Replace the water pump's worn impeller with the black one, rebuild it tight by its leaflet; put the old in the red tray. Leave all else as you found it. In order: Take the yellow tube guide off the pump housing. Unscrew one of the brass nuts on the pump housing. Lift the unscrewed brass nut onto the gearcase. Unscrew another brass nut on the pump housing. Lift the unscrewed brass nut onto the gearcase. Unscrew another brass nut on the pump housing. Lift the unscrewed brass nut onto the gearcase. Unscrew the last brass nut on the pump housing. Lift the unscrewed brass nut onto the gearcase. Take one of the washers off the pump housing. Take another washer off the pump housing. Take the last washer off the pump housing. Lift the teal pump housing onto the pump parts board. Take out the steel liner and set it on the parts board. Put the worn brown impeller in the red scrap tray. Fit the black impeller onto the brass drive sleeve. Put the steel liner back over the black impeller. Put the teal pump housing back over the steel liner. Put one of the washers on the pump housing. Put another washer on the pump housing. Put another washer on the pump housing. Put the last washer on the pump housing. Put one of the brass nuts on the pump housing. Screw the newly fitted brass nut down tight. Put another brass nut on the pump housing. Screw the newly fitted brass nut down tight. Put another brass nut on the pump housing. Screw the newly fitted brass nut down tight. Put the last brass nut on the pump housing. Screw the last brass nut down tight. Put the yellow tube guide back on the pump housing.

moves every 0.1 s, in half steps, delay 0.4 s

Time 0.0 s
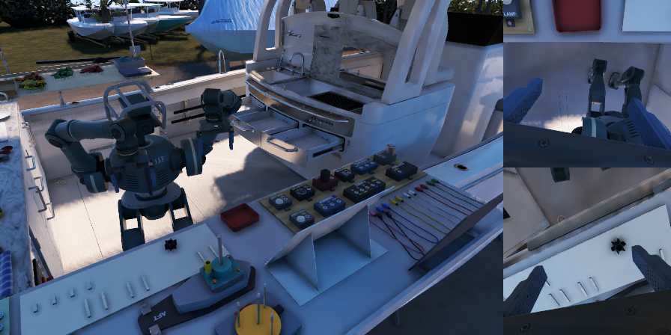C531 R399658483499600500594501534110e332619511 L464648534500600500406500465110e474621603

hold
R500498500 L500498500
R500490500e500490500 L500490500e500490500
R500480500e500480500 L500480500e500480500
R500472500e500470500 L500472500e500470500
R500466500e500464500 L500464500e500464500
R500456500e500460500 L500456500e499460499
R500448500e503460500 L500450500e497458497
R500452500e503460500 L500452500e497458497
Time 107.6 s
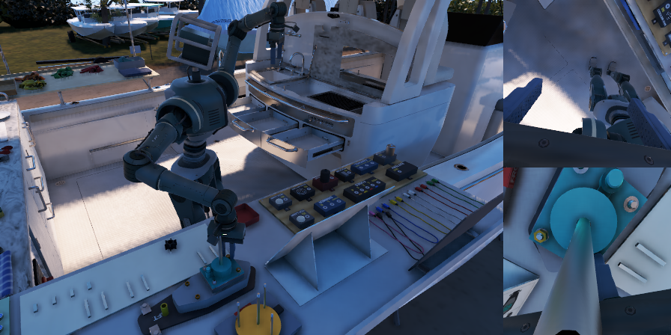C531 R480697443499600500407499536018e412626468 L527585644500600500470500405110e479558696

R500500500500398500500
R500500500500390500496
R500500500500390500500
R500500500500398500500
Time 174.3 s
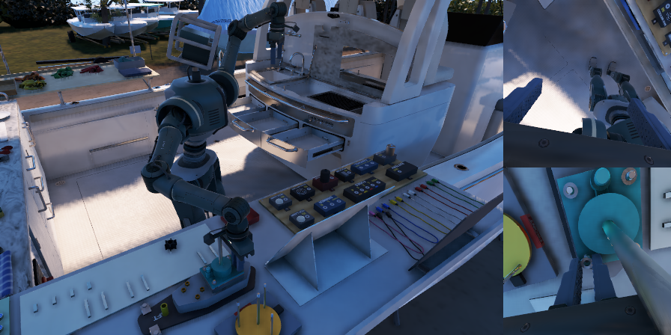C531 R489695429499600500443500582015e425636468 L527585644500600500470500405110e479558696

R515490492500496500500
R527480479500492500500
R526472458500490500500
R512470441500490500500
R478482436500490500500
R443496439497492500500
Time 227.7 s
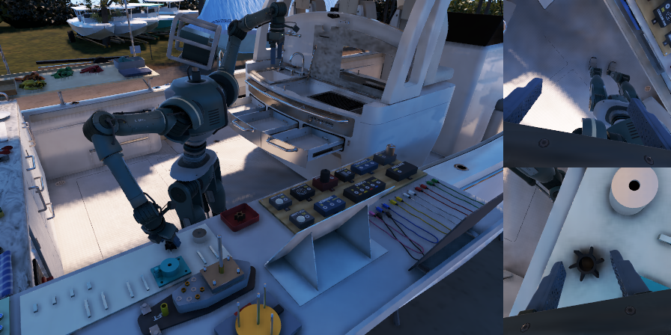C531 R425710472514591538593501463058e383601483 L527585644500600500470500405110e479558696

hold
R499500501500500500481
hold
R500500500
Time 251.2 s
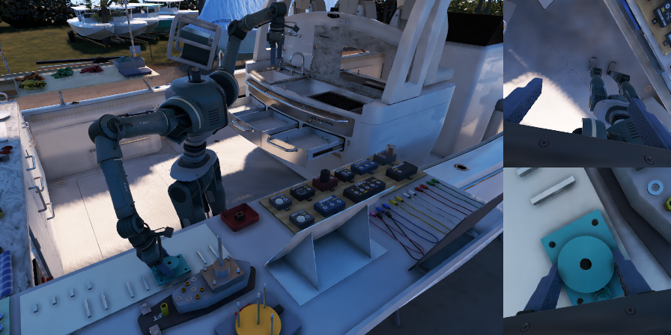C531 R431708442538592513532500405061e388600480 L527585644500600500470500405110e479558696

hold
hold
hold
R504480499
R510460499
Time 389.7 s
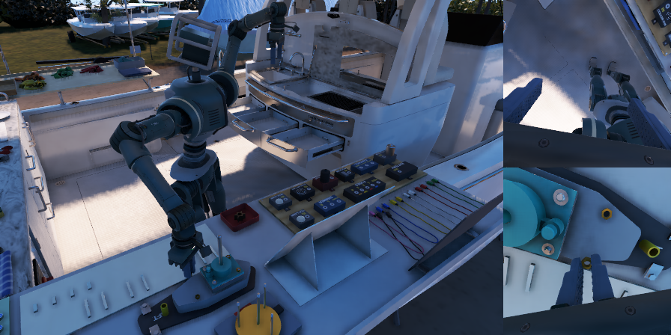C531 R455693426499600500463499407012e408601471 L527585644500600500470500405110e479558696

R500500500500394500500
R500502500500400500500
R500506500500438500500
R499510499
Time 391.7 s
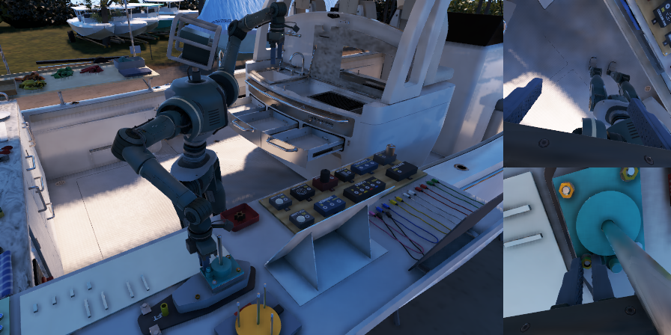C531 R462697431500600500554500416012e407609470 L527585644500600500470500405110e479558696

R500504500500546500500
R500504500500592500500
R500504500500608500500
R500504500500610500500
R500504500500610500500
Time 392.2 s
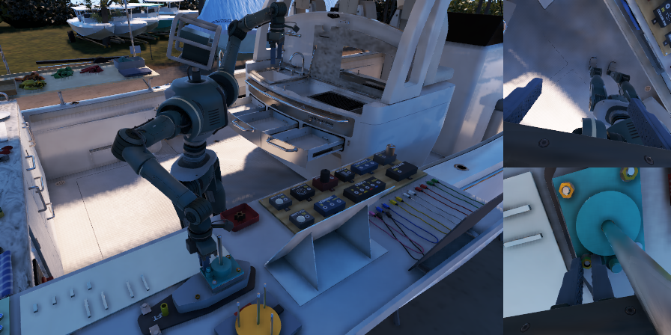C531 R462697431500600500550500413012e407609470 L527585644500600500470500405110e479558696

R500504500500596500510
R500504500500518500506
R500502500500436500500
R500500500500398500500
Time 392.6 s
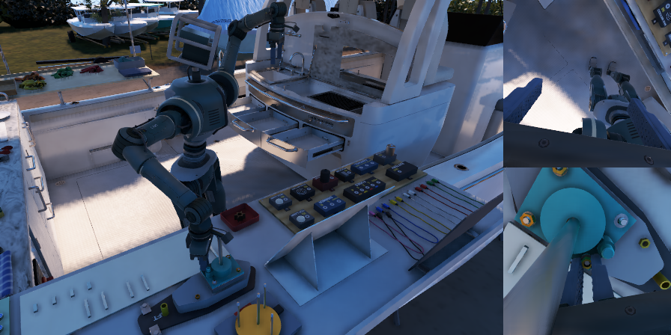C531 R462697431499600500471500404012e408608470 L527585645500600500470500405110e479558696

R499500501500392500500
R500500500501390501500
R500500500501404501491
R500500500500484500500
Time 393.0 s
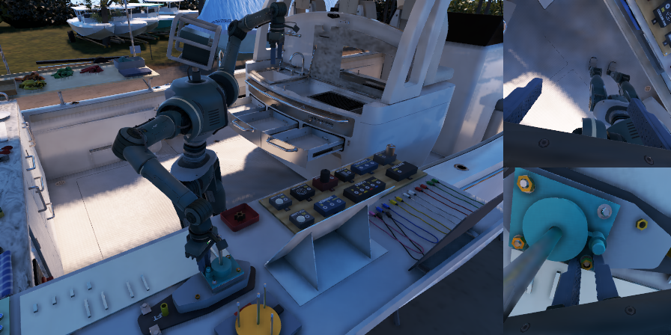C531 R462697431499600500476500403018e408608470 L527585644500600500470500405110e479558696

R500500500500566500500
R500500500500602500500
R500500500500610500496
R500498500500610500500
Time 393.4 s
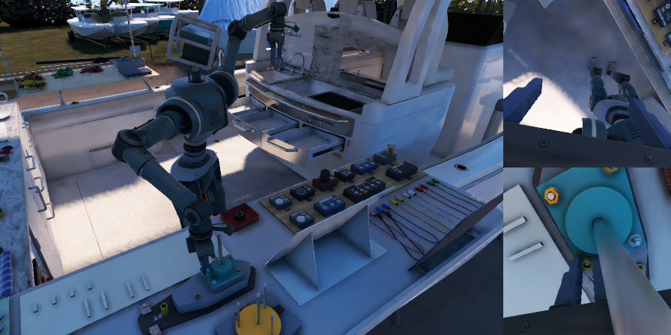C531 R462697431499600500545501410013e407609470 L527585644500600500470500405110e479558696

R500498500500594500510
R500498500500516500506
R500500500500434500500
R500502500500398500500
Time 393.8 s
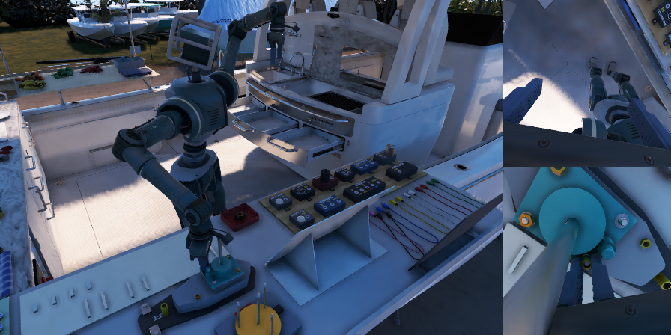C531 R462697431499600501471500404012e408609470 L527585644500600500470500405110e479558696

R500500500500392500500
R500500500500390500500
R500500500500404500491
R500500500500482500500
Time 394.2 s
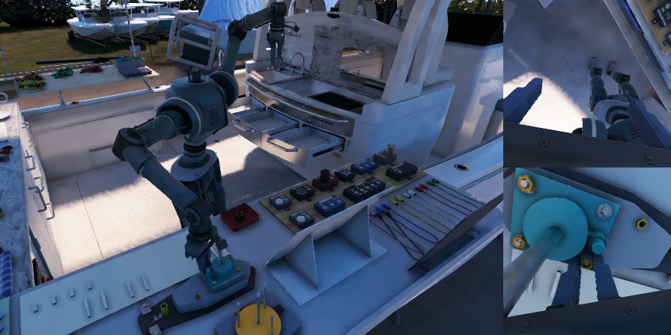C531 R462697431499600501477500403018e407609470 L527585644500600500470500405110e479558696

R500500500500566500500
R500500500500604500500
R500500500500610500496
R500500500500610500500e504486502
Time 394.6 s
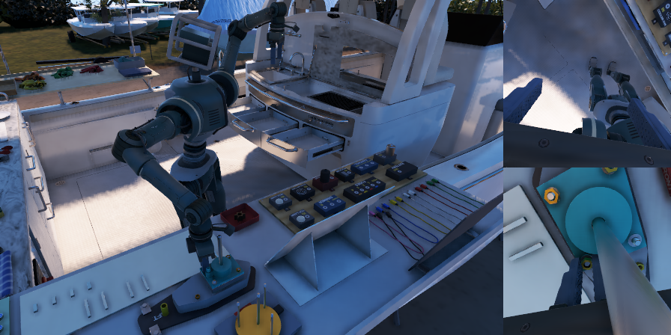C531 R462697431499600500545501411013e407610470 L527585644500600500470500405110e479558696

R500500500500594500510
R500500500500516500506
R500500500499434501500
R499500501499398501500
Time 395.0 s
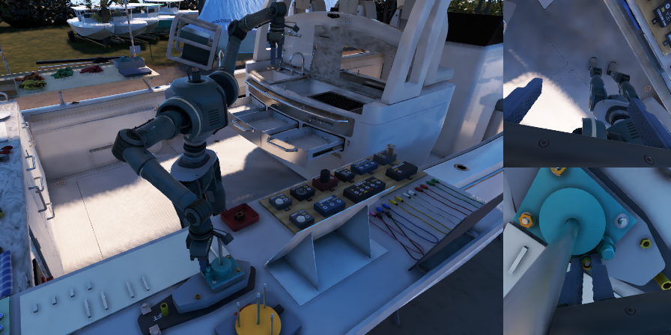C531 R462697431499600501471500404012e408608470 L527585644500600500470500405110e479558696

R499500501500390500500
R500500500500390500500
R500500500500406500491
R500500500500484500500
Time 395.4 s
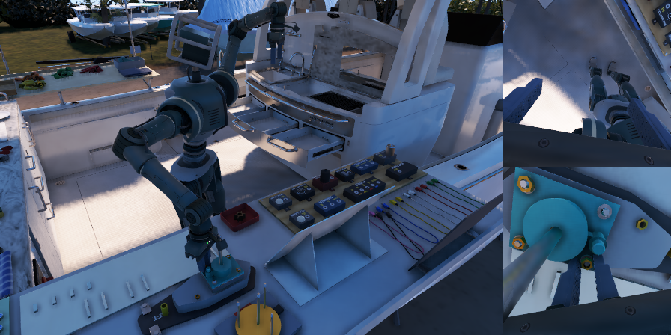C531 R462697431499600500477500403018e408608470 L527585644500600500470500405110e479558696

R500500500500566500500
R500500500500602500500
R500500500501610499496
R500500500501610499500
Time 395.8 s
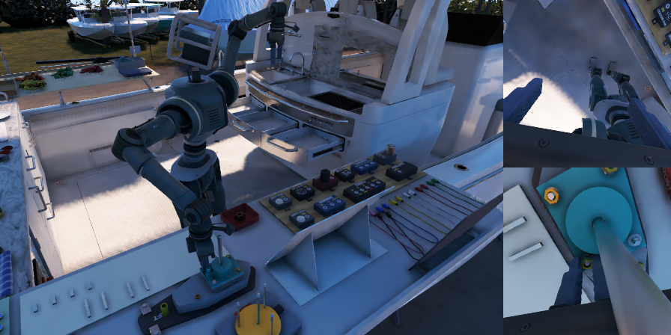C531 R462697431499600500544500410013e407609470 L527585644500600500470500405110e479558696

R500500500500594500510
R500500500500516500506
R500500500500434500500
R500500500500398500500
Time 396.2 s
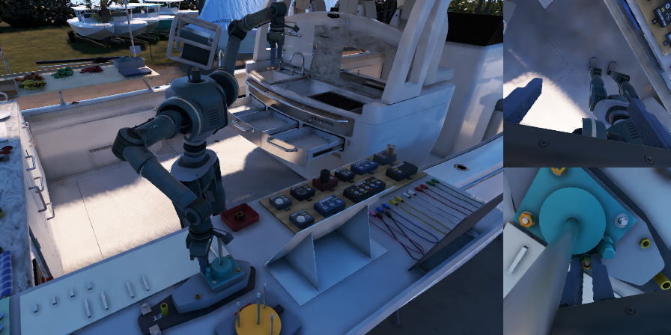C531 R462697431500600500470500404012e408608470 L527585644500600500470500405110e479558696

R500500500500392500500
R500502500500390500500
R500502500500404500491
R500500500500482500500
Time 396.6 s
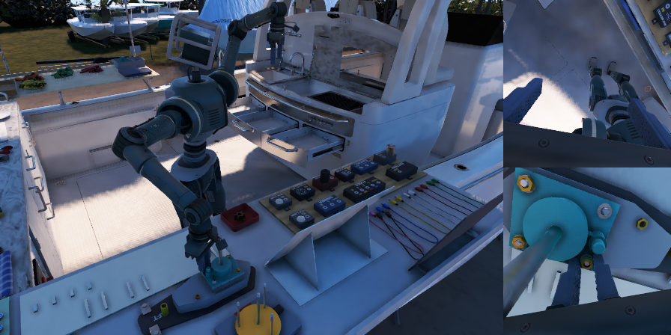C531 R462697431500600500477500403018e408608470 L527585644500600500470500405110e479558696

R500498500500566500500
R500498500500604500500
R500498500500610500496
R500498500500610500500
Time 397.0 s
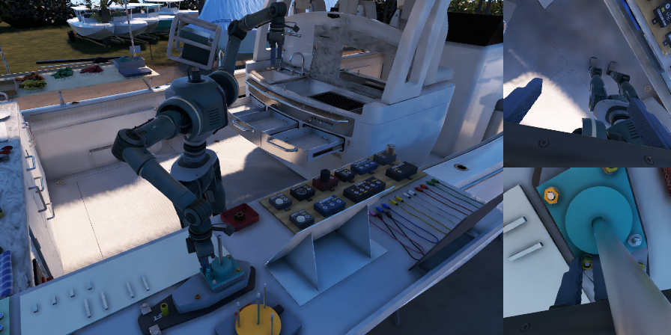C531 R462697431500600500545500411013e407609470 L527585644500600500470500405110e479558696

R500498500500594500510
R500498500500516500506
R500500500500434500500
R500502500500398500500
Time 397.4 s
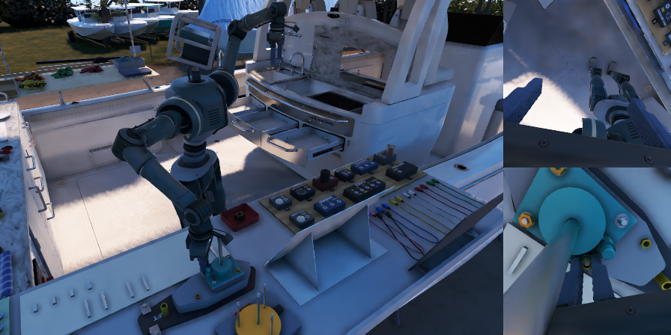C531 R462697431500600500471500404012e408608470 L527585644500600500470500405110e479558696

R500502500501390501500
R500500500500390500500
R500500500500406500491
R500500500500484500500
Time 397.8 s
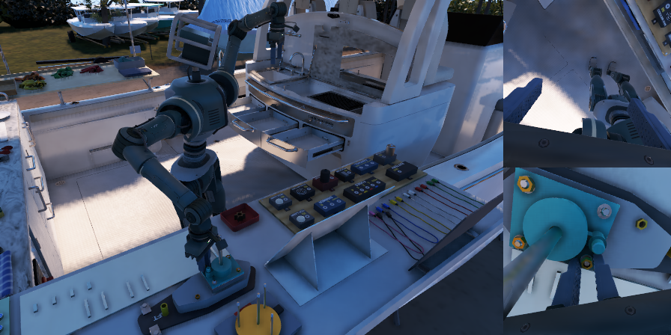C531 R462697431500600500476500403018e408608470 L527585644500600500470500405110e479558696

R500500500500566500500
R500500500500602500500
R500500500500610500496
R500500500500610500500
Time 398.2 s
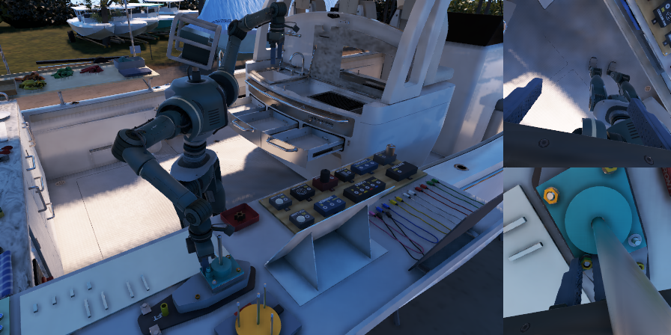C531 R462697431499600500544500410013e407610470 L527585644500600500470500405110e479558696

R500500500500594500510
R500500500500516500506
R500500500500434500500
R500500500500398500500
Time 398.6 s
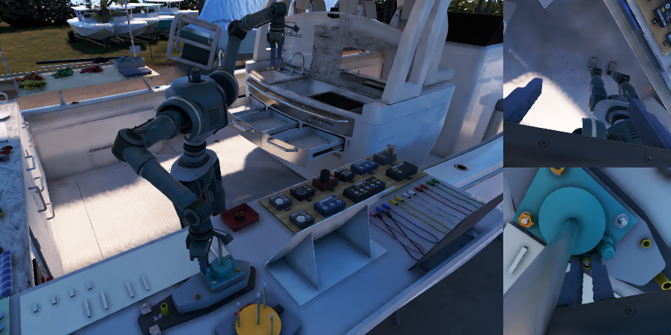C531 R462697431499600500470500405012e408609470 L527585644500600500470500405110e479558696

R500500500500390500500
R500500500500390500500
R500500500500406500491
R500500500500484500500
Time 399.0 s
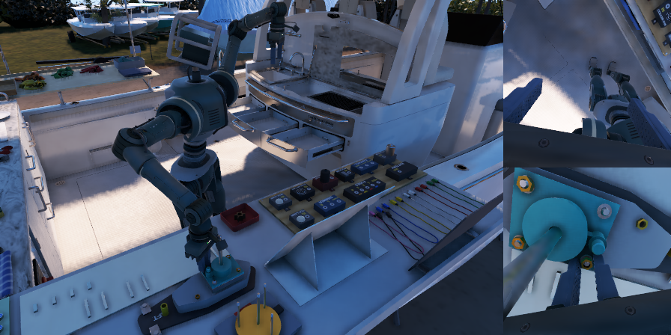C531 R462697431499600500476500403018e407609470 L527585644500600500470500405110e479558696

R500500500500566500500
R500500500500602500500
R500500500500610500496
R500500500500610500500
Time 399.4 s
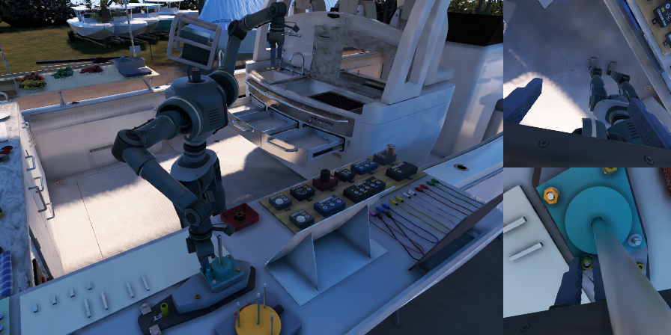C531 R462697431499600500544501410013e407610470 L527585644500600500470500405110e479558696

R500500500500602500500
R500500500500562500500
R500500500500522500500
hold
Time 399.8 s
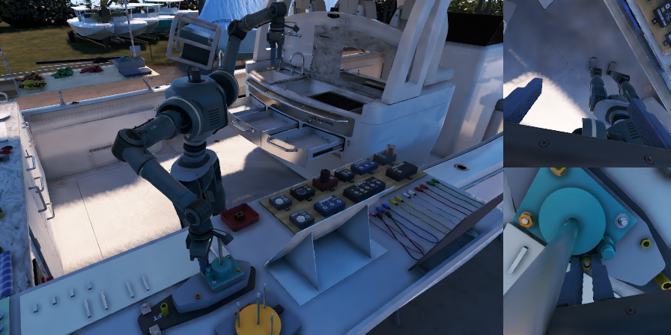C531 R462697431499600500470500405012e408609470 L527585644500600500470500405110e479558696

hold
R500500500500452500510
R500500500500406500506
R500500500500392500500
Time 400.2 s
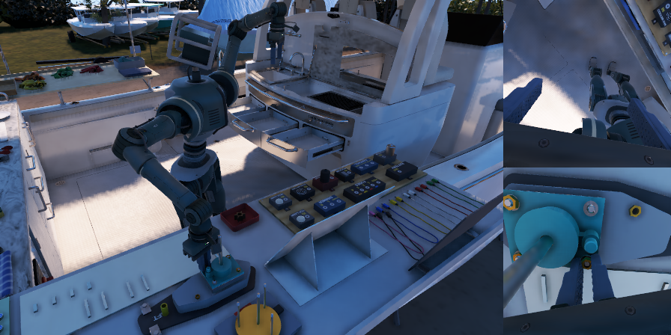C531 R462697431499600500436500423012e408608470 L527585644500600500470500405110e479558696

R500500500500392500500
R500500500500390500500
R501500499500406500491
R500500500500484500500
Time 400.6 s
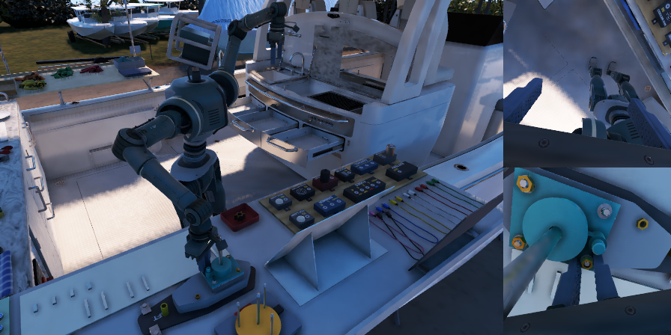C531 R462697431499600500477500403018e407609470 L527585644500600500470500405110e479558696

R500500500500566500500
R500500500500602500500
R500500500500610500496
R500500500500610500500
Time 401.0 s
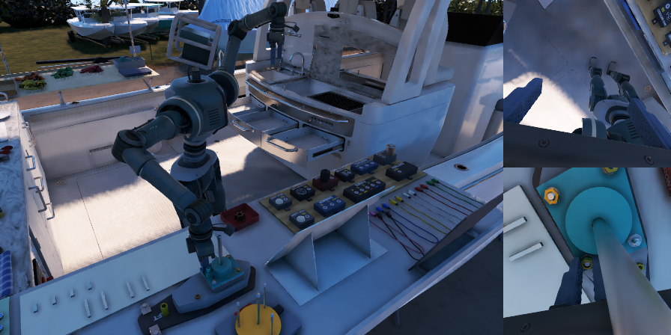C531 R463697431499600500544501410013e407610470 L527585644500600500470500405110e479558696

R500500500500594500510
R500500500500516500506
R500500500500434500500
R500500500500398500500
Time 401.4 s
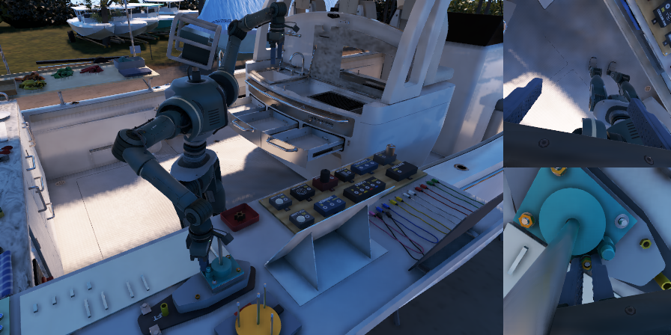C531 R462697431499600500470500404012e408609470 L527585644500600500470500405110e479558696

R500500500500390500500
R500502500500390500500
R500500500500406500491
R500500500500484500500
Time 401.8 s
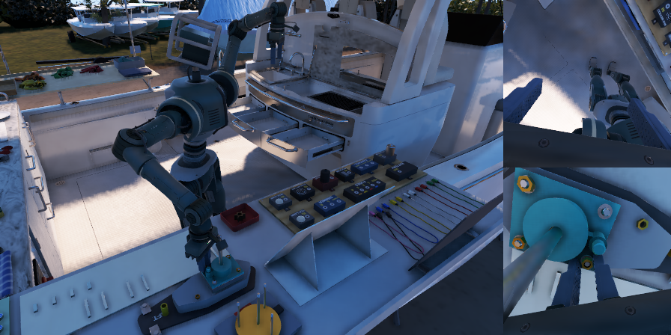C531 R462697431499600500476500403018e407609470 L527585644500600500470500405110e479558696

R500500500500566500500
R500500500500602500500
R500500500500610500496
R500500500500610500500e506490500
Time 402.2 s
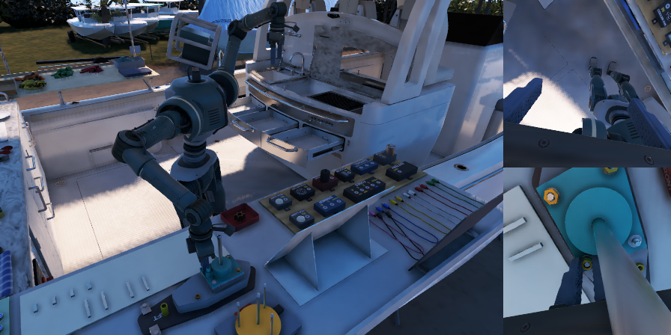C531 R463697431499600500544501410013e407610470 L527585644500600500470500405110e479558696

R500500500500594500510
R500500500500516500506
R500500500500434500500
R500500500500398500500
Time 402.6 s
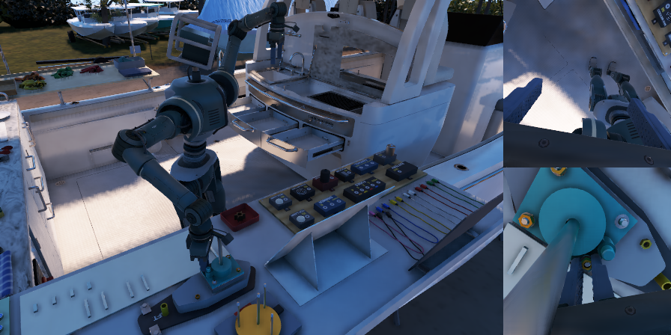C531 R463697431499600500470500404012e408609470 L527585644500600500470500405110e479558696

R500500500500390500500
R500500500500390500500
R500500500500406500491
R500500500500484500500
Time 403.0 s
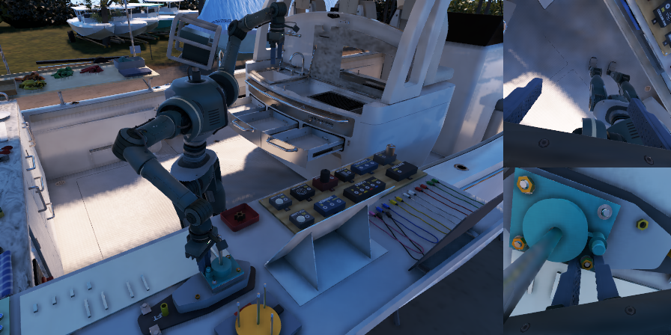C531 R463697431499600500476500403018e408609470 L527585644500600500470500405110e479558696

R500500500500566500500
R500500500500602500500
R500500500500610500496
R500500500500610500500
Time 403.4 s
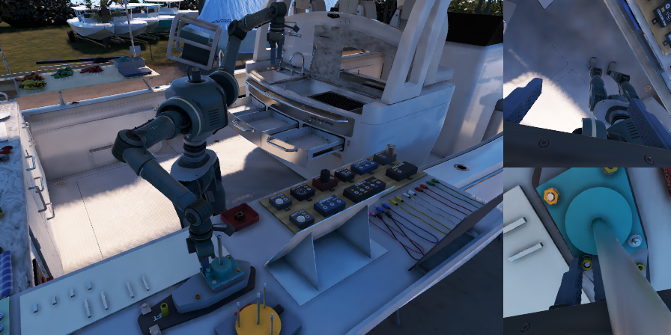C531 R463697431499600500544501410013e407610470 L527585644500600500470500405110e479558696

R500500500500594500510
R500500500500516500506
R500500500500434500500
R500500500500398500500
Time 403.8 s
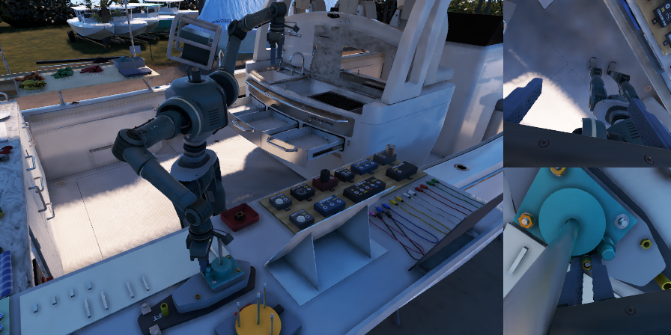C531 R463697431499600500470500405012e408609470 L527585644500600500470500405110e479558696

R500500500500390500500
R500500500500390500500
R500500500500406500491
R500500500500482500500
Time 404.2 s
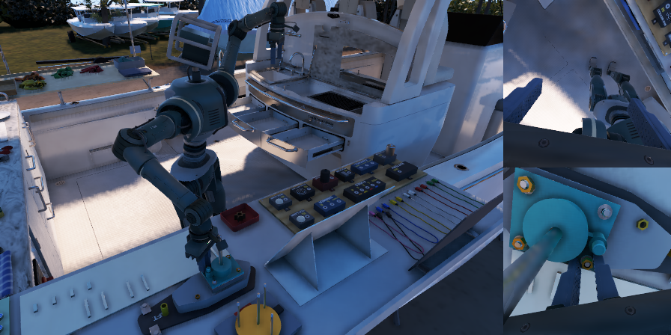C531 R462697431499600500476500403018e408609470 L527585644500600500470500405110e479558696

R499500499500566500500
R499500499500604500500
R500500500500610500496
R500500500500610500500
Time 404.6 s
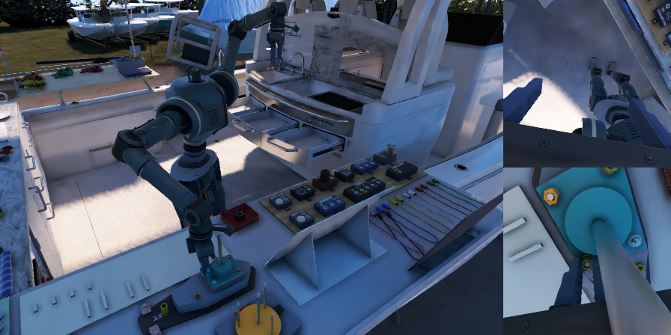C531 R463697431499600500544501410013e407610470 L527585644500600500470500405110e479558696

R500500500500594500510
R500500500500516500506
R500500500499434501500
R500500500499398501500
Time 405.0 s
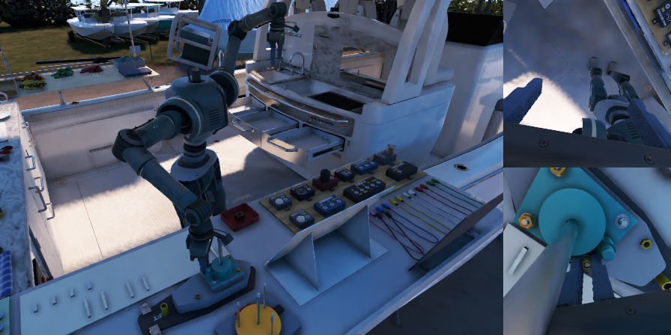C531 R463697431500600500470500405012e408609470 L527585644500600500470500405110e479558696

R500500500500390500500
R500500500500390500500
R500500500500406500491
R500500500500484500500
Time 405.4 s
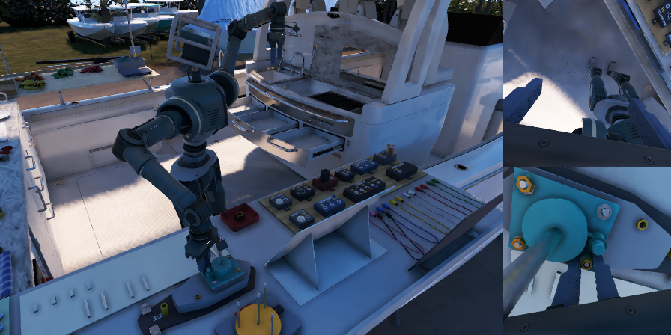C531 R462697431499600500476500403018e407609470 L527585644500600500470500405110e479558696

R500500500500566500500
R500500500500602500500
R500500500500608500496
R500500500500610500500
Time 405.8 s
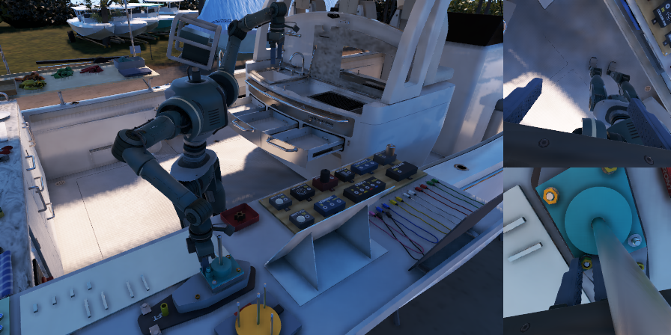C531 R462697431499600500544500410013e407610470 L527585644500600500470500405110e479558696

R500500500500596500510
R500500500500516500506
R500500500500434500500
R500500500500398500500
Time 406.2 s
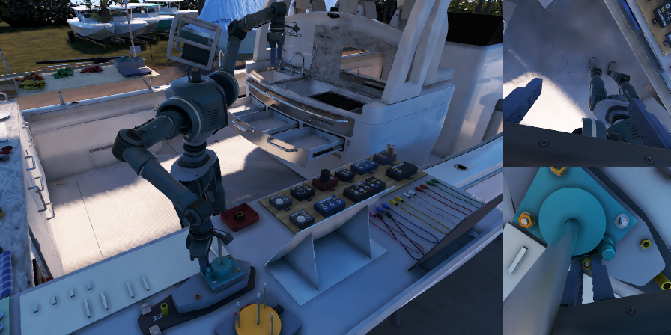C531 R462697431499600500471500404012e408609470 L527585644500600500470500405110e479558696

R500500500500390500500
R500500500500390500500
R500500500500406500491
R500500500500482500500
